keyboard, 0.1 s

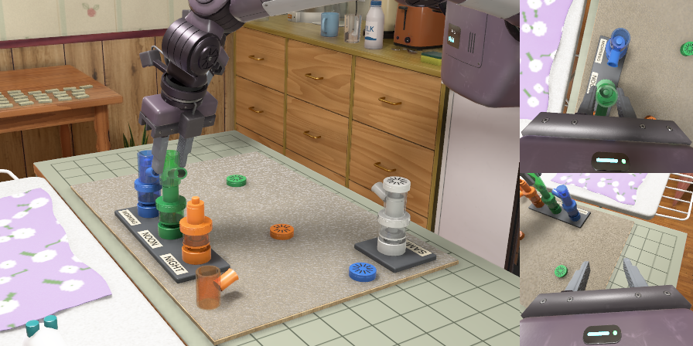R -161 347 1413, -36 71 -61, -86 0 51, 58. L -143 364 1031, -22 94 26, 77 0 64, 33. Base. Camera 1371, 0 35 94, 100 -1 0

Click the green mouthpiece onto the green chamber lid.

L> f2 x8
